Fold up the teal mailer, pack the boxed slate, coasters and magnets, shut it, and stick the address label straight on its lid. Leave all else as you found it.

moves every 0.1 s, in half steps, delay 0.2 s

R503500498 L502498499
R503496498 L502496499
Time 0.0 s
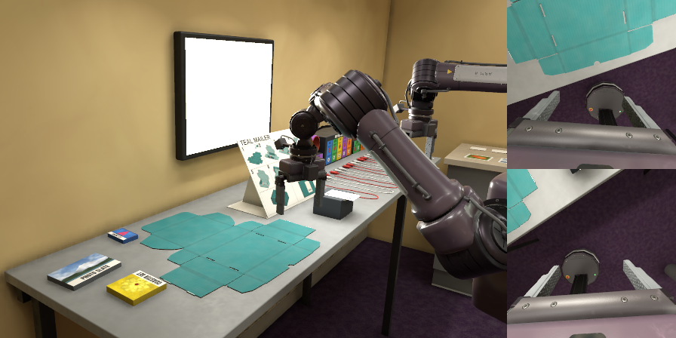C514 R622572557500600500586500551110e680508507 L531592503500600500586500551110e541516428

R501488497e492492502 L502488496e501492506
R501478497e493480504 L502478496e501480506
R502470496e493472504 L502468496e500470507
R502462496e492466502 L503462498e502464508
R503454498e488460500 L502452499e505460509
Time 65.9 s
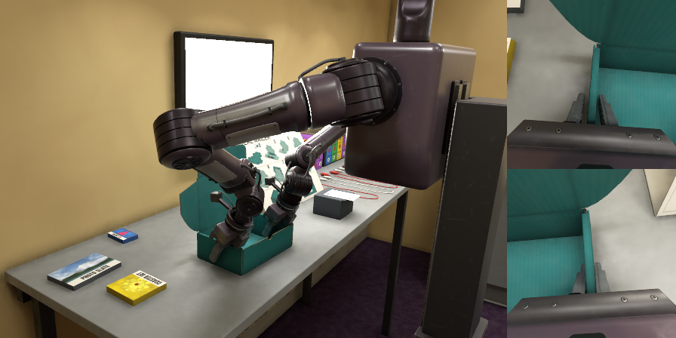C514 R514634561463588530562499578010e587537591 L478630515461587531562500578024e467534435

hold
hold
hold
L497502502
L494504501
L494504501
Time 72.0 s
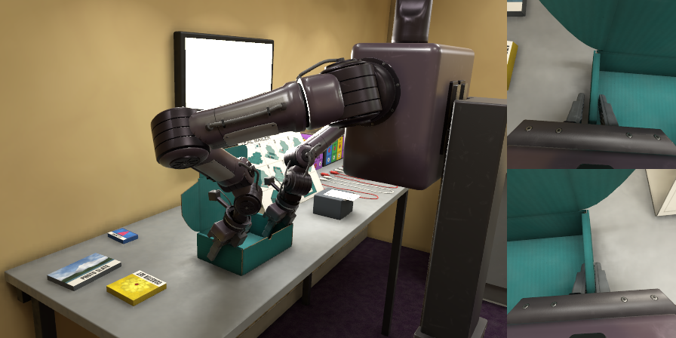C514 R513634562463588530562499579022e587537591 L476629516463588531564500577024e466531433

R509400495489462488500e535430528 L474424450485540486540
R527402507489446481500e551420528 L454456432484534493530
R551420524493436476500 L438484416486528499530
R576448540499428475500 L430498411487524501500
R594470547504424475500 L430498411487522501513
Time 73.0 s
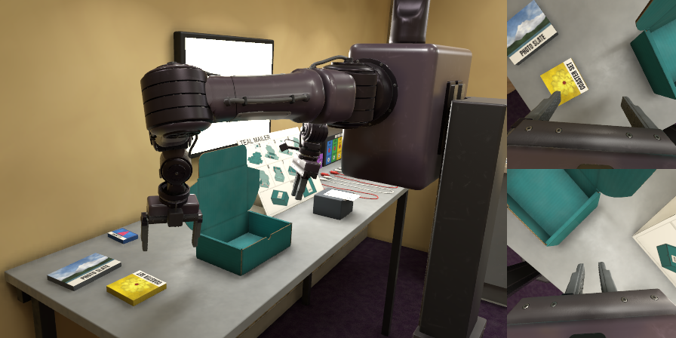C514 R539606575481598498469496595024e619514597 L450609482489597520595504530107e473514400

R497502499500500500500 L431498408487524498500
R500500500 L434498409487524498500
L435496411489524497500
L435494411489524497500e493490511
R504500500 L435494411487524498500
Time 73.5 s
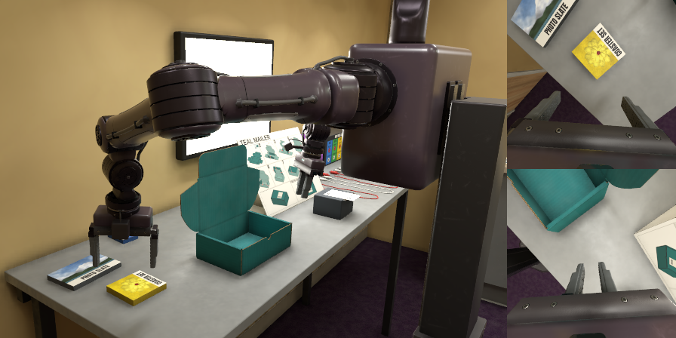C514 R541606576483598497463497593024e621513597 L431609456495599510600504507107e477514393

L433494412487526498500
L439498418489524497500
L464498449495514499500
L491498484
hold
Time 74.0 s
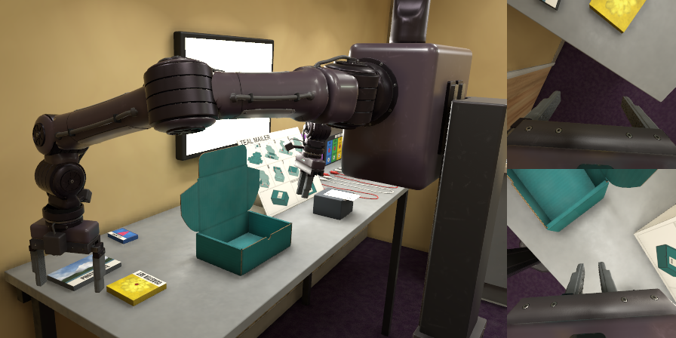C514 R542606576483598497463496593024e621513597 L412608432500600501599500483107e474513398

L505496501
hold
hold
R503500501 L504500500
R505500501 L508498498
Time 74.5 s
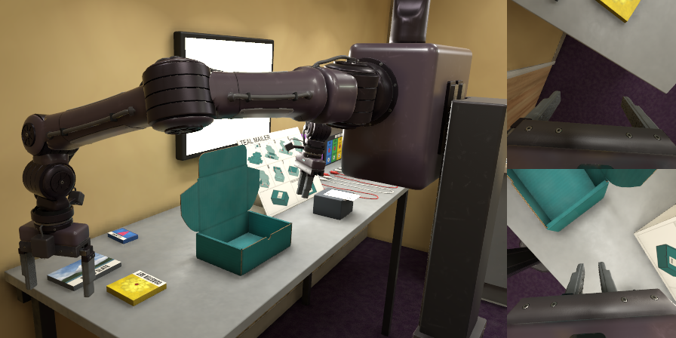C514 R542606576483598497463496593024e621513597 L411607429500600500598500481107e473513399

hold
hold
hold
hold
hold
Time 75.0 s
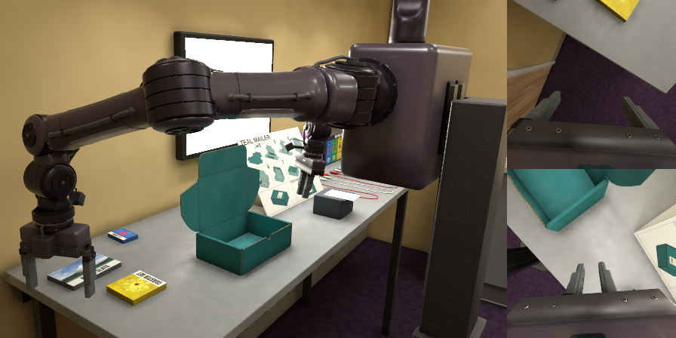C514 R542606576483598497463496593024e622513597 L411607429500600500598500481107e474513398

B502501492
B507502477
L504498502 B512503460
B515504447
R501502506 B517505439
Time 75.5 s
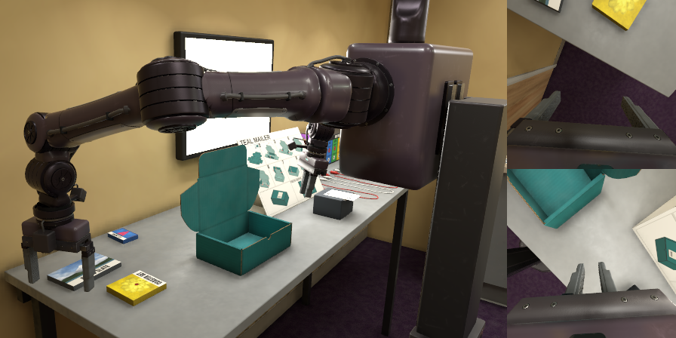C514 R546605578482598498467496594024e624513596 L408607437500600501597500477107e470513402

B519505436
B518505438
B515504446
B511503458
B507502474
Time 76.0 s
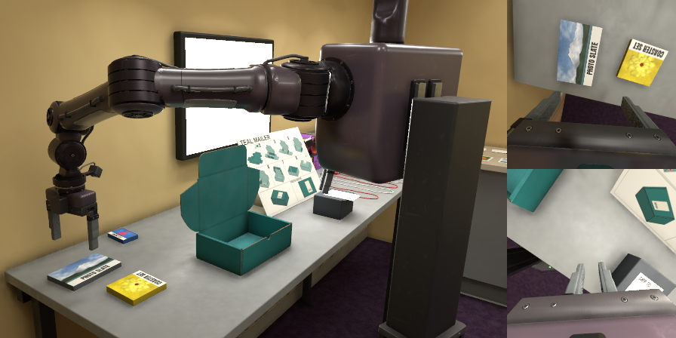C514 R565606591483598502492497600024e648513587 L396608490500600500588500453107e447512441

B503501490
hold
hold
hold
hold
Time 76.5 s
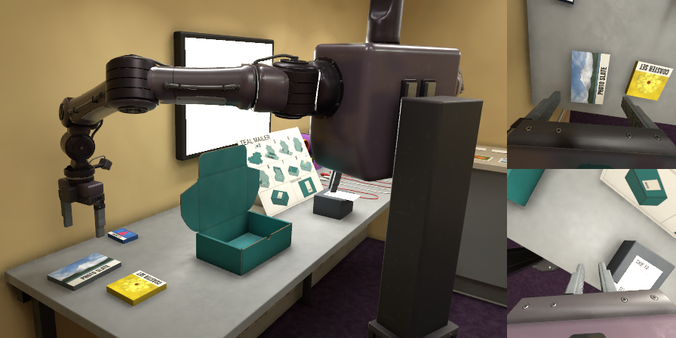C514 R569606592482598503497496600024e651513585 L396607499500600500586500449107e444512448

hold
hold
hold
hold
L502526499
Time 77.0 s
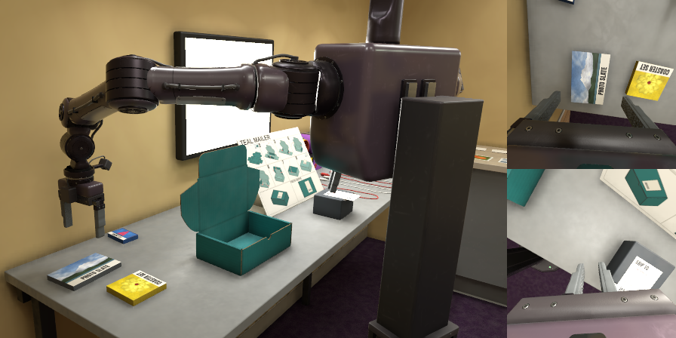C514 R569606593483598503497497600024e651513585 L396608499500600500586500449107e444513448

L499554503
L499564505
L499562505
L499562503
L501560502
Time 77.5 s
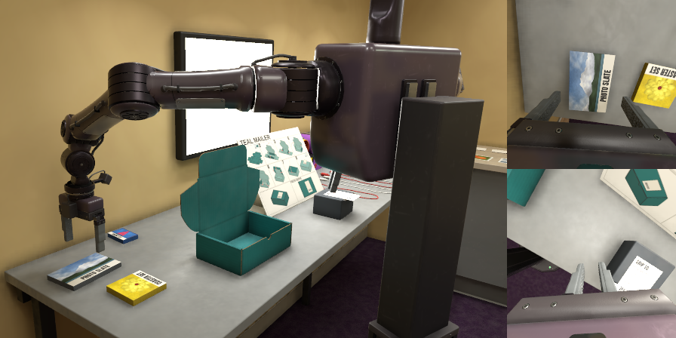C514 R569606593483598503497496600024e651513585 L395619500500600500586500449107e444516453

L503548501
L502536499
L502528499
L503524501500502500488
L503514501
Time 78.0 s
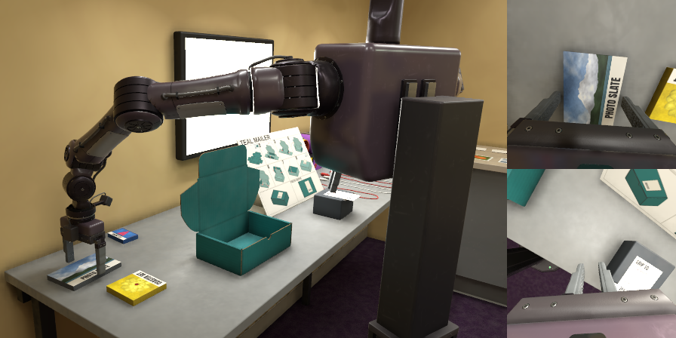C514 R569606593483598503497496600024e651513585 L395634500500600500586500449107e444524460

hold
hold
hold
hold
L503488498501498502495
L505446497
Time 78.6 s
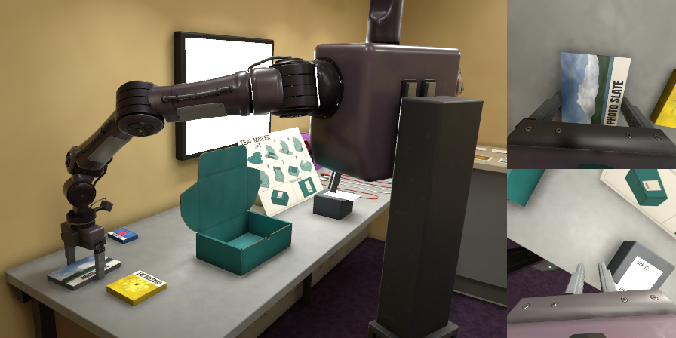C514 R569606593483598503497496600024e651513585 L394637501500600500586500448099e444525462

L514406496500500500500
L553414492500502500500e503454436
L592442487500504500500e509468423
L610464483e514484425
L615476483499504498500
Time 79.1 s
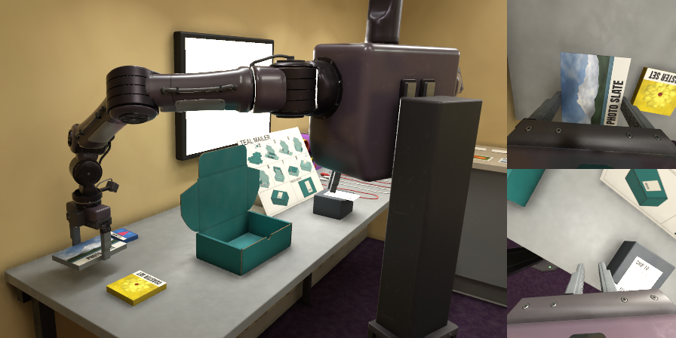C514 R569606593483598503497496600024e651513585 L402622499499600500586500448099e444517451

L616480484
L614480485502504499500
L614480485502504499500
L616480484499504498500
L618480488500504500500
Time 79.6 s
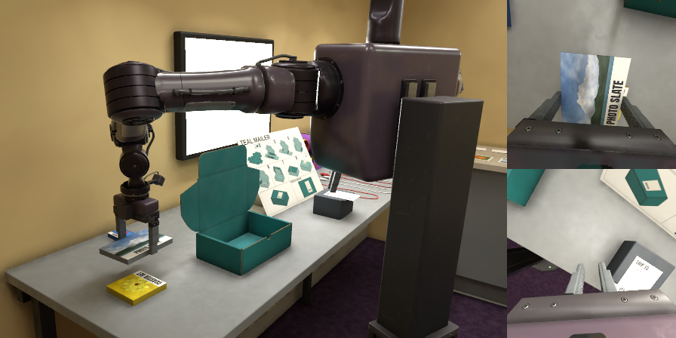C514 R569606593483598503497497600024e651513585 L436615495500600500584501445099e451515428

L617482495500504500500
L613484516499504498500
L605486539499504498500
L593492562500504500500e458498600
L583494579500504500500e461494633
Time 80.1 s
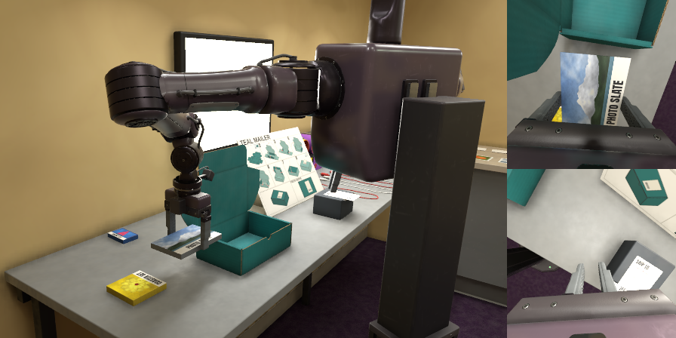C514 R569606592483598503497496600024e651513585 L464611496499600500582500443099e451515427

L574494589500504500500e471498643
L571496591501504497500e491504641
L569496592502504499500e502502637
L565498589e516502632
L560508581500504500500e526512617
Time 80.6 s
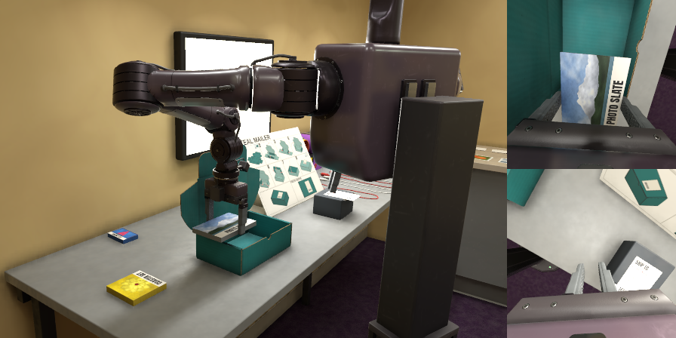C514 R569606593483598503497497600024e651513585 L485611519500600500580500440099e443515461

L551518565e528516592
L527514535e520512551
L508502509e506504515
Le500500500
hold
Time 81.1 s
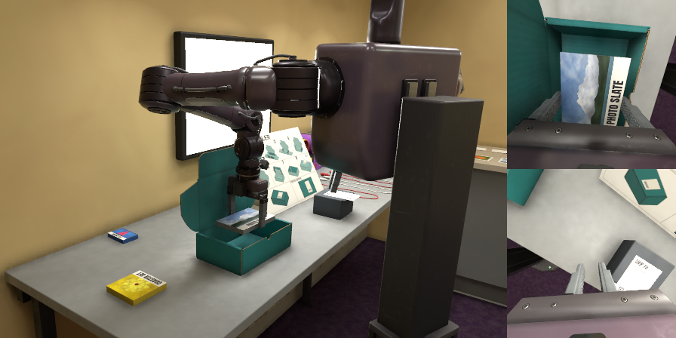C514 R569606593482598503497497600024e651513585 L498614537499600499578500438099e449518489

hold
hold
L499498498
L496498498
hold
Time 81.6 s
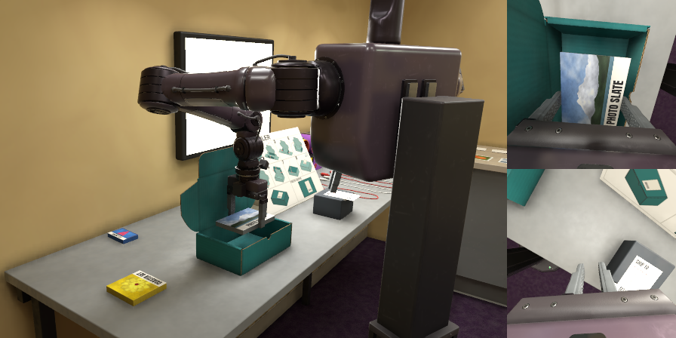C514 R569606593482598503497497600024e651513585 L497614536500600500578500438099e449518489

L500496496
hold
hold
L501532497
L501568497
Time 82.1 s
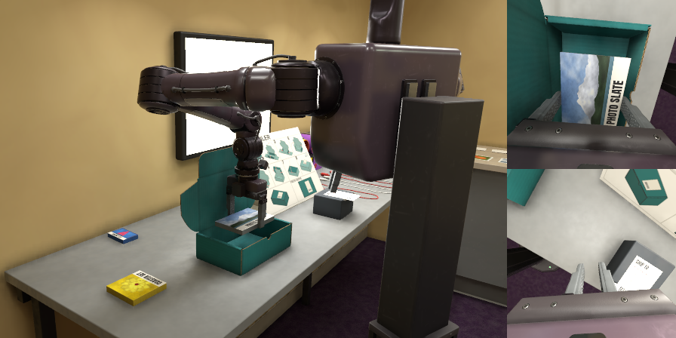C514 R569606593482598503497497600024e651513585 L497614536500600500578500438099e448518488

L501582497e510538513
L499576498e510532513
L500556496
L501534497502500499511
L501514497
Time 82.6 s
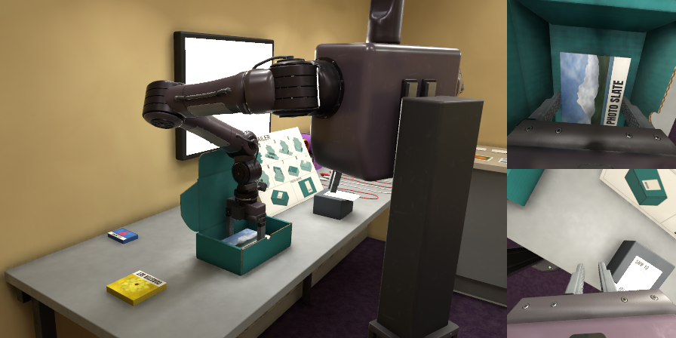C514 R569606593483598503497497600024e651513585 L497632536500600500578500438099e450526491

hold
hold
hold
hold
L501490497
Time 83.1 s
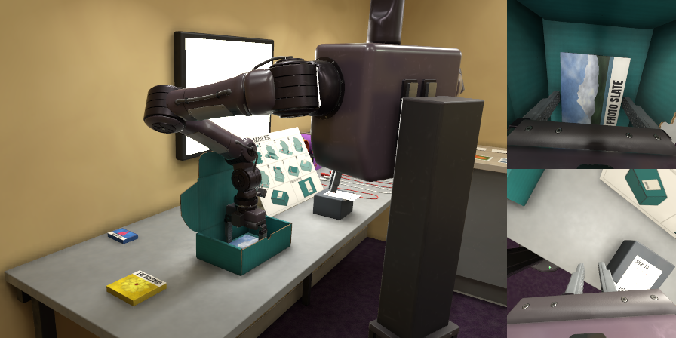C514 R569606593482598503497496600024e651513585 L497636536500600500578500438110e451529491

L501450497
L500408496
L494392490e482446476
L487398477502498499500e480446461
L466436448506498494500e471464409
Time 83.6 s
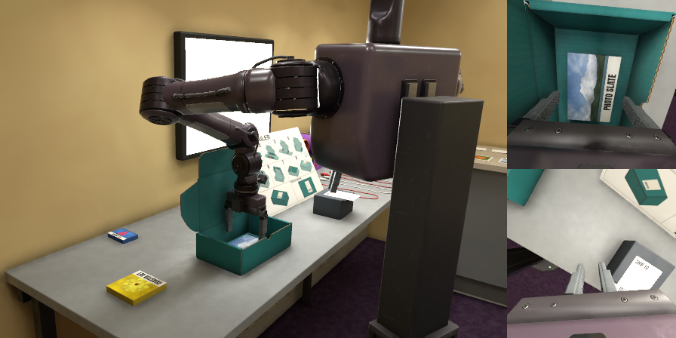C514 R569606593482598503497497600024e651513585 L496619535500600501578500438110e448520487

L446476418511500491500e471486353
L436496405513500490500e486496326
L435500403513500490500
L439500406513498490500
L440500408513498490500
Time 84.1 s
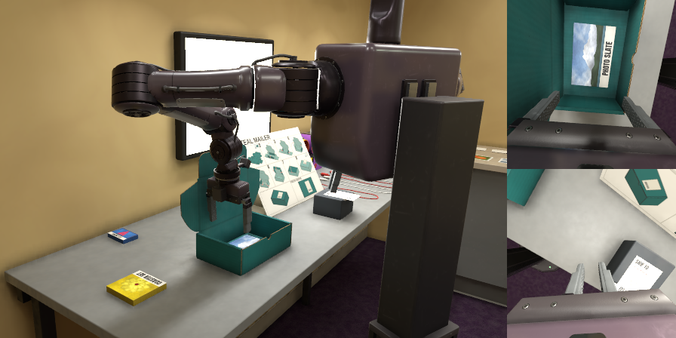C514 R569606593482598503497497600024e651513585 L484610518507599509579500438110e443516458

L435500415513500490500
L427502422513500490500
L418504429513498490500e566496418
L411506438512498489500e547504450
L403508452513500490500
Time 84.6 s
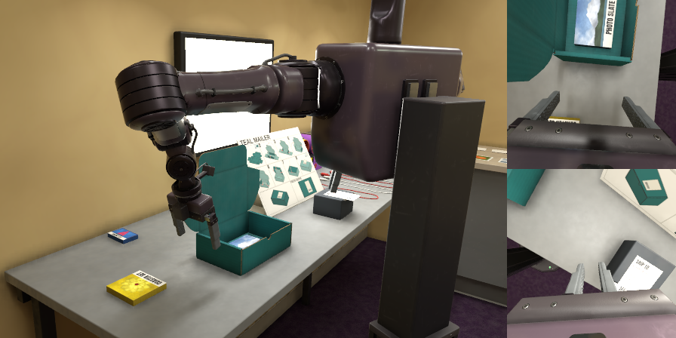C514 R569606593482598503497496600024e651513585 L463611493517596523580501440110e463514410

L398510464513500490500
L400514470513500490500
L407520475511500491500
L442544483507498496500
L477562492503498498500
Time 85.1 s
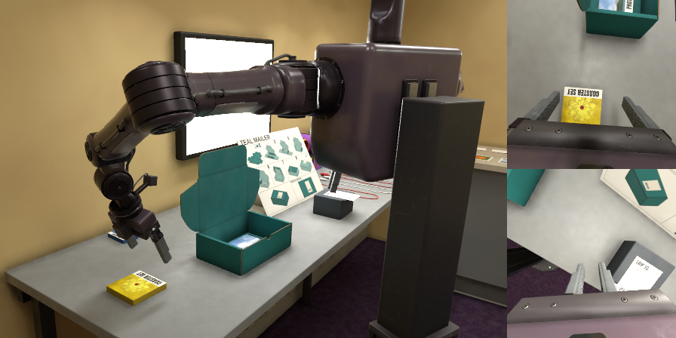C514 R569606593483598503497496600024e651513585 L438614483526590534580500440110e464514409

L497542495
L503512498499500503500
hold
hold
hold
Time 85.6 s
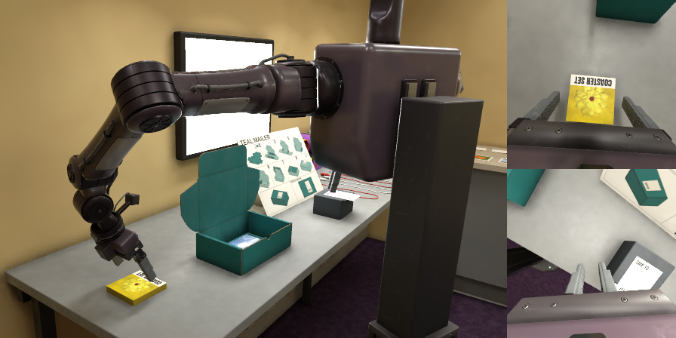C514 R569606593483598503497496600024e651513585 L432624481527589536580500440110e458515415

hold
L503498501
L505498501
hold
hold
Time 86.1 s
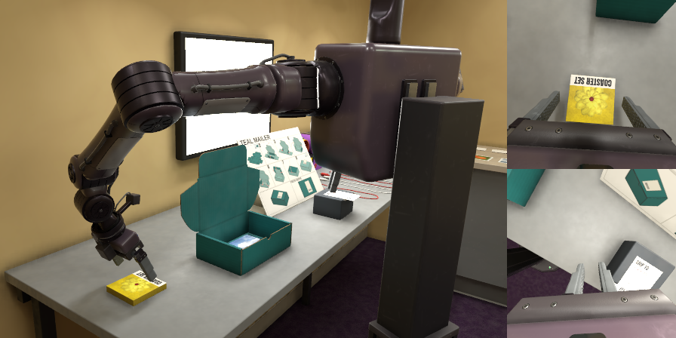C514 R569606593483598503497496600024e651513585 L432624482527589536580500440110e458515415

hold
L502498499
L503510501
L507530505
L509540504
L505532501500502500500
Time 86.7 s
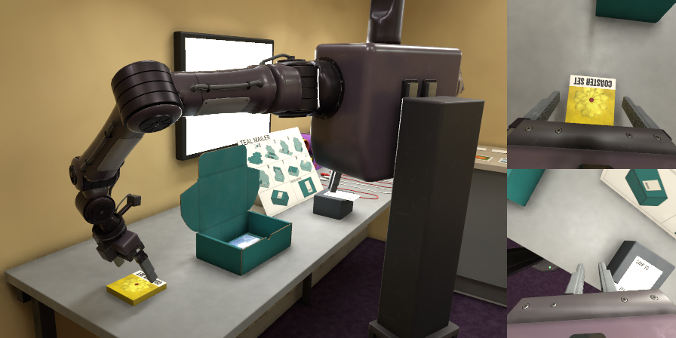C514 R569606593483598503497496600024e651513585 L433626482527589536580500440110e458515416

L503524501
L502524499
L503518498501500502485
hold
L503498501500500500500
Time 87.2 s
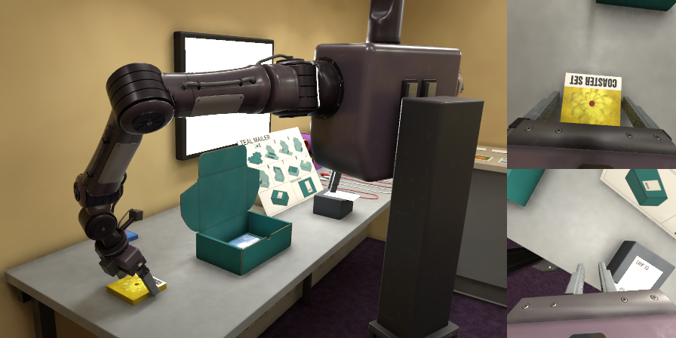C514 R569606593483598503497496600024e651513585 L433635482527589536579500439110e454516422

hold
L503498501
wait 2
L503498498500500500496
L504470500
L507422500
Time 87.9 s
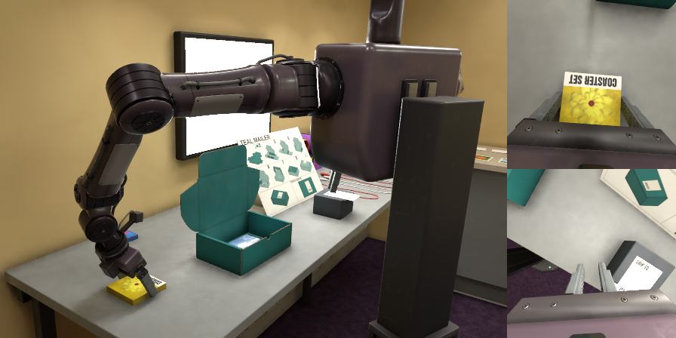C514 R569606593483598503497496600024e651513585 L433635482528589536580500439099e454516422

L532404507
L573422515
L602446525
L610460531e529498467
L609468541e520504482
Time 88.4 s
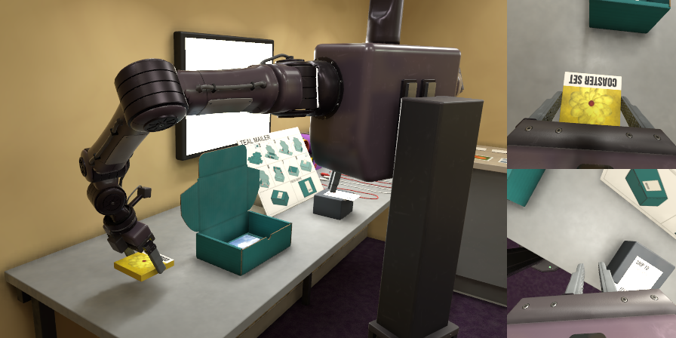C514 R569606592483598503497496600024e651513585 L441619484527589536580500439099e462513411

L604474553e499506498
L596482567
L585488580502502499500
L579494589
L573496594
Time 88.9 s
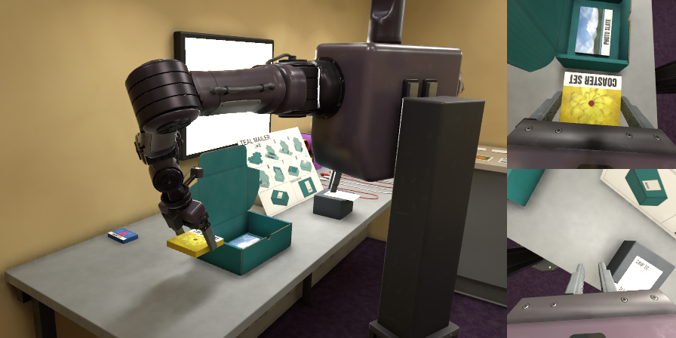C514 R569606593483598503497496600024e651513585 L472611500527589536579500439099e461514412

L569498596
L569498596
L567500593e457510633
L562508584e472510632
L545510562
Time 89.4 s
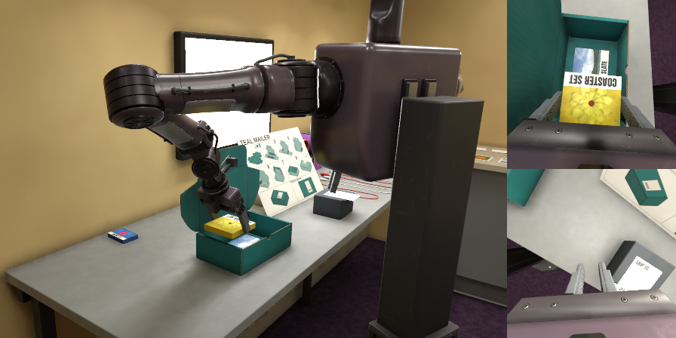C514 R569606593483598503497497600024e651513585 L489611525528589536579500439099e448517436

L521504525
hold
hold
hold
hold
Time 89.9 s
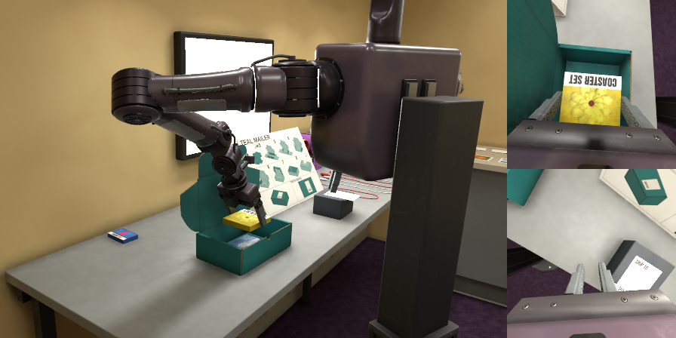C514 R569606593482598503497497600024e651513585 L499613538528589536579500439099e443519455

hold
L500500500
hold
L500498496
hold
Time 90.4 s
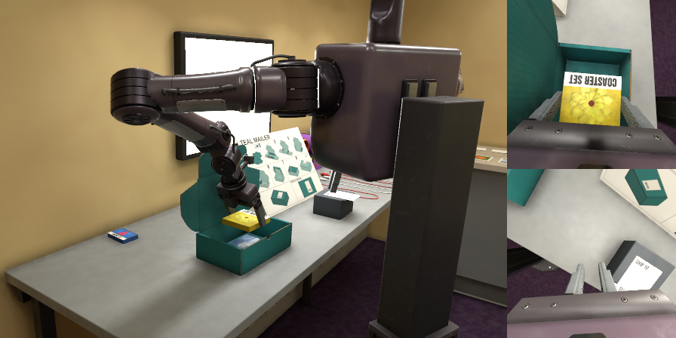C514 R569606593482598503497497600024e651513585 L499613538528589536579500439099e443519455

hold
L498528497
L498558497500502500500
L498568497
L499564498
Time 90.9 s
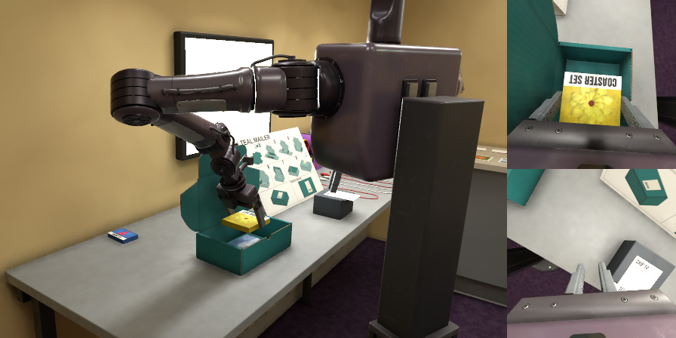C514 R569606593482598503497496600024e651513585 L498615538528589536579500439099e443520455

L500548496
L502528496501500502511
L502512496e501502513
hold
hold
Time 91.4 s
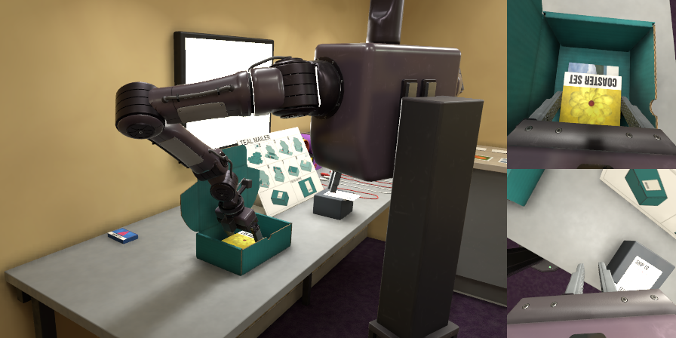C514 R569606593483598503497497600024e651513585 L498630537528589536578500438099e444526460

L499490498500500500497
L499446498
L499404494500500500493
L482406469500508504500
L463432440500516512495
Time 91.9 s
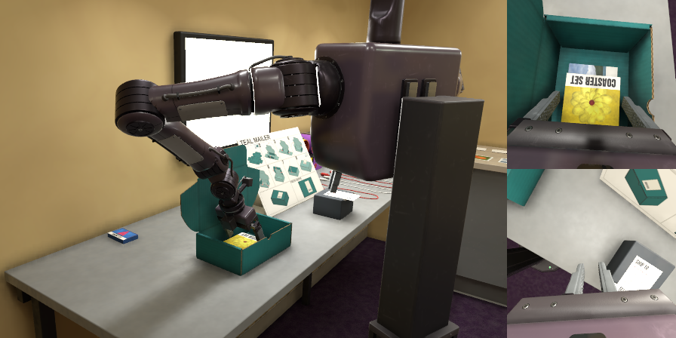C514 R569606593483598503497497600024e651513585 L498623537528589536579501438103e444521456

L448464417500522516500
L437488402501528518495
L432500398502530520500
L432500398502530520496
L434500397500530521500e566496402
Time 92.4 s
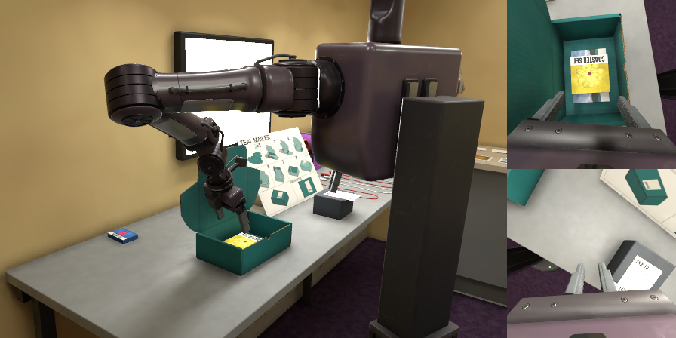C514 R569606593482598503497497600024e651513585 L487610521523592533567509426093e448516433

L433500400500530521496e569498412
L432500405500532521500e568498426
L422500416500534523500e553494449
L412502458498540524500e508496493
L401504508496544525500
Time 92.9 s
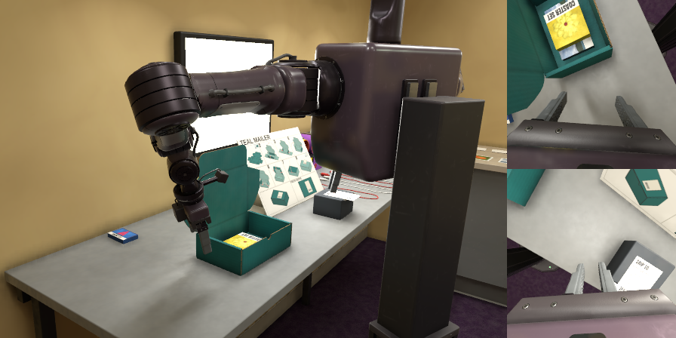C514 R569606593482598503497496600024e651513585 L465611491513595528536522409085e470514403

L408504557495540524500
L421504587493534520497
L429504598494532517497
L434502598494530517500
L435500595494530517500
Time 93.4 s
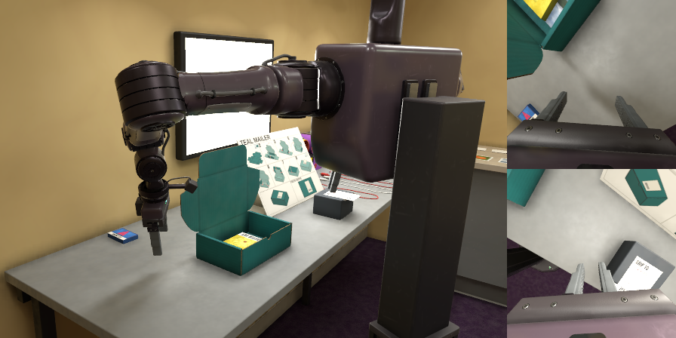C514 R568606593483598503497497600024e651514585 L440612501502598521496521402085e454515423

L435500595497530518500e457498614
L433502596497530518500
L429500598495530519500
L433502596494530517500
L433502596494530517500
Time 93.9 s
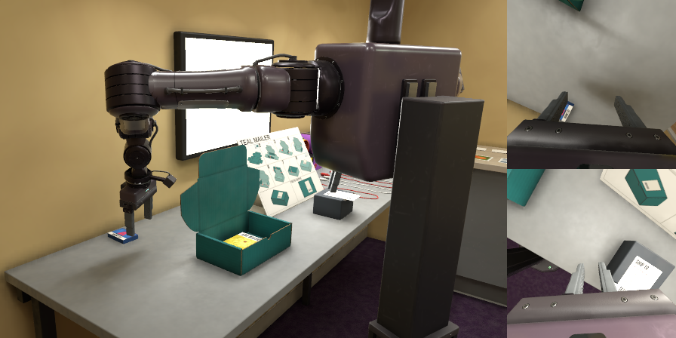C514 R569606593483598503497496600024e651513585 L423613525493598517468514406082e444515447

L434506593494530517500
L439512586496528516500
L461540557497520511500
L483562523
L495546503501502502500
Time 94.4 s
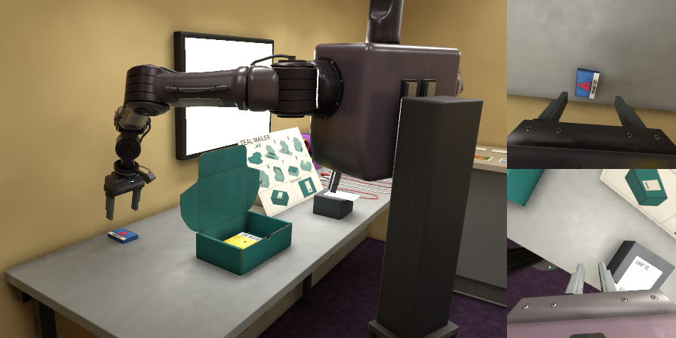C514 R569606593483598503497496600024e651513585 L403615552483597515441502419082e445518479

L498514497
L501500495501500502500
hold
hold
hold
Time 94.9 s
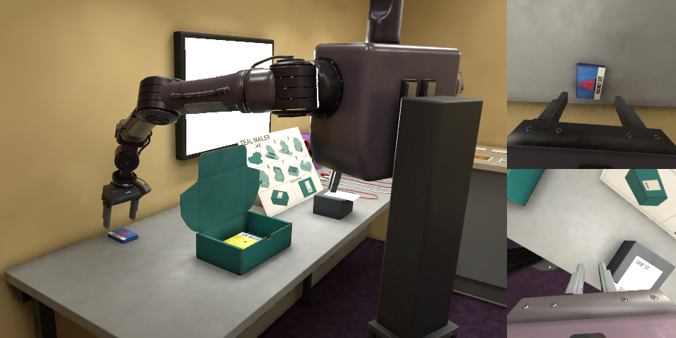C514 R569606593483598503497496600024e651513585 L401624556481597515438500422082e448523487

hold
hold
L504496495
hold
hold
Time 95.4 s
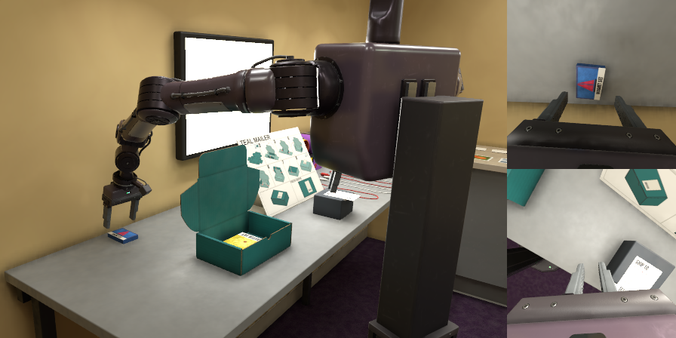C514 R569606593483598503497497600024e651513585 L401625556481597515438500422082e448523487

L503498498
hold
L504510500
L507530505
L507540505
L505532501
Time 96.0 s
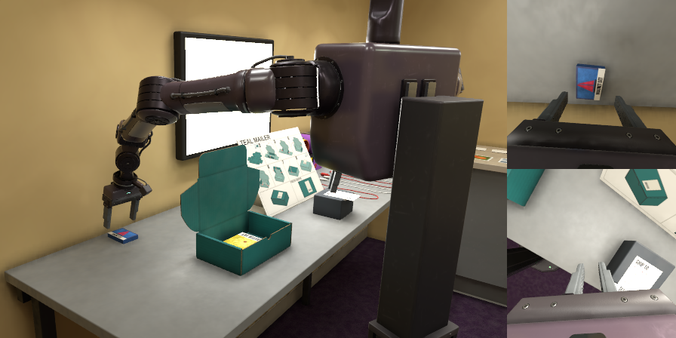C514 R569606593483598503497496600024e651513585 L401625556481597515438500422082e448524487

L503524498
L502522496
L502518496500502500468
hold
hold
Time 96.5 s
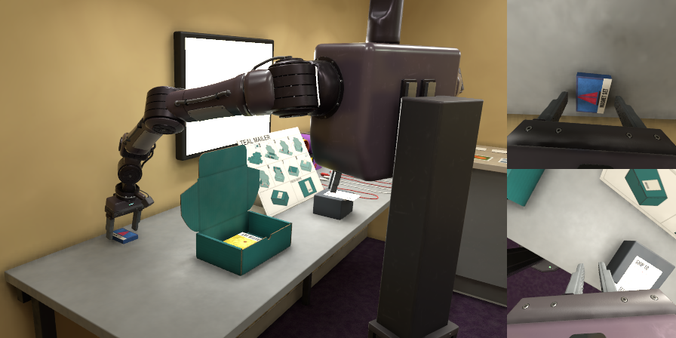C514 R569606593483598503497497600024e651513585 L402635557481597515438500422082e451530491

hold
hold
hold
hold
hold
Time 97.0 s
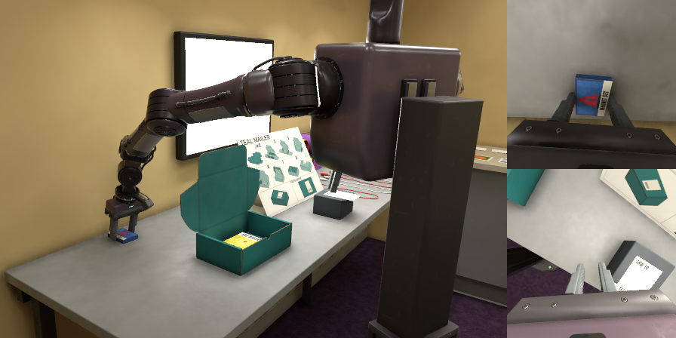C514 R569606593483598503497496600024e651513585 L402636557481597515437500422055e452530492

L502472496500498500500
L504428495e482456485
L515408489500480500500e480442473
L533420474498450497500
L546440467499432494500
L548456468500424496500
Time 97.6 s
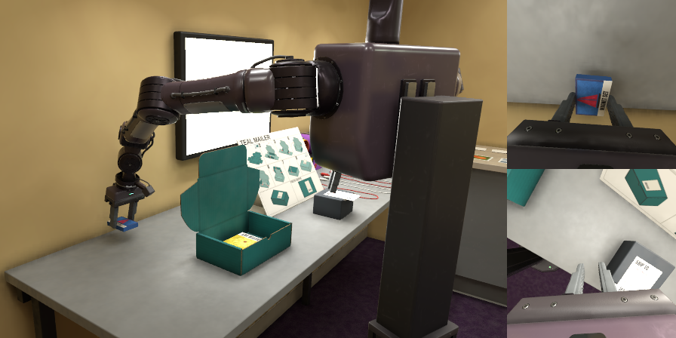C514 R569606593483598503497497600024e651513585 L404621555480597513447500415054e447520484

L549464465498420497500
L551466464497418499500
L552466466497418502500e504492514
L552466466498420504500e504474519
L540472473498438504500e505470518
